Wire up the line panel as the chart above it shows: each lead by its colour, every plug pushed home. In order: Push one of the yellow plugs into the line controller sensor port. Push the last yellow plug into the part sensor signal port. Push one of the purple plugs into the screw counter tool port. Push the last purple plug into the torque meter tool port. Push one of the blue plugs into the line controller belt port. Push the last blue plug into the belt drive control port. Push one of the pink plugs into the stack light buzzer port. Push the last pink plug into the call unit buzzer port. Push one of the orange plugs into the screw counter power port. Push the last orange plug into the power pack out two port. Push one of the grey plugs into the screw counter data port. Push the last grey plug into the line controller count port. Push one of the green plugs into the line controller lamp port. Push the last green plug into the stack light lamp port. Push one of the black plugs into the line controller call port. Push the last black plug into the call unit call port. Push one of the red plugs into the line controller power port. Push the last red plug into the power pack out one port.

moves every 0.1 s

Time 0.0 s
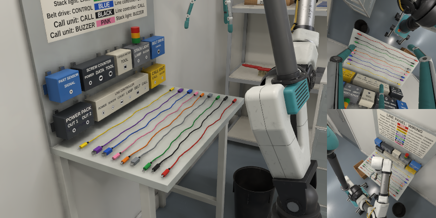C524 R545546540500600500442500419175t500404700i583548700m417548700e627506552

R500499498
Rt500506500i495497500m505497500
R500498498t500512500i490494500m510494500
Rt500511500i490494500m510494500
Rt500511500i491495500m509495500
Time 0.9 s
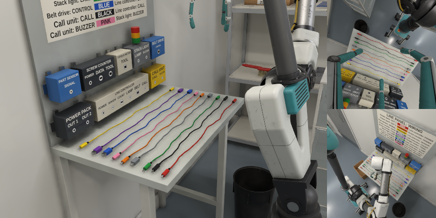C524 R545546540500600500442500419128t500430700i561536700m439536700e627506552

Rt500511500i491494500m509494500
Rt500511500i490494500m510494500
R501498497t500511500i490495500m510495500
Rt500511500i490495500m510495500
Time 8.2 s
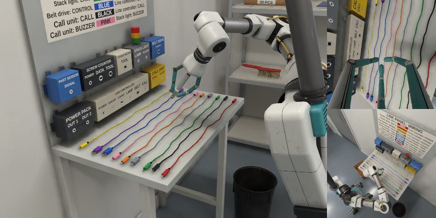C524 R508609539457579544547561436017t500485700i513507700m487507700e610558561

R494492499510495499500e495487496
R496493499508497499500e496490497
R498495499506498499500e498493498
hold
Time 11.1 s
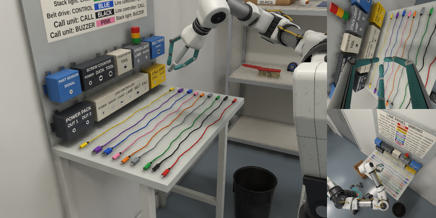C524 R507582539455575549550567445017t500485700i513507700m487507700e604554557

R502503511501505500500
R503507520501508500500
R504511528500510501500
R505514537500513501500
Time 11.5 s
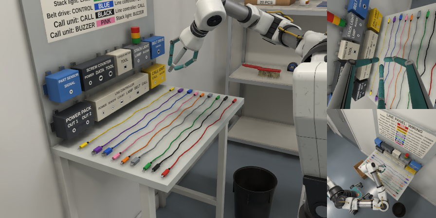C524 R508585547460574553544567441017t500485700i513507699m487507700e606555557

R506517543501515501500
R508520550501518500500
R509522555501520500500
R510524558501521500500
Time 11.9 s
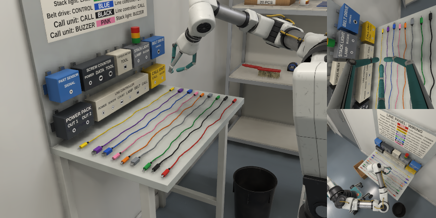C524 R510592565471574561531567433017t500485700i513507700m487507700e609558558

R510524559502521501500
R510524559502520501500
R510524560502520500500e499507500
R509523560502521500500
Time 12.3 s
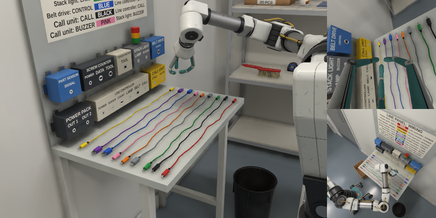C524 R514601586487573567514568428017t500485700i513507700m487507700e609561558

R508523560502521500500
R506523561502521501500
R504523561502521501500
R496524560502521500500
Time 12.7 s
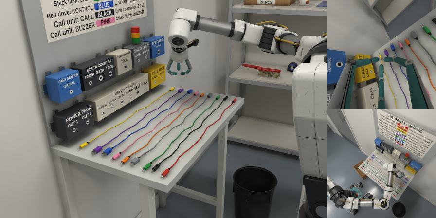C524 R516609607503572569496569428017t500485700i513507700m487507700e604564557

R489527557503520500500
R481534545506518499500e444504487
R476539532508514498500e441502484
R476538519509510498500e444502482
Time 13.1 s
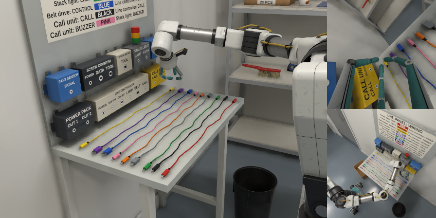C524 R510621622519568570483573434017t500485700i513507700m487507700e587565553

R479535509508507498500e452504482
R485529502e466504486
R492523497503502500500e480506491
R497514497
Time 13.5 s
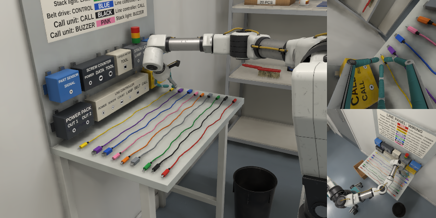C524 R505631624524564573480577439017t500485700i513507699m487507700e574566548

R499507497
hold
hold
hold
R501498504500501500500
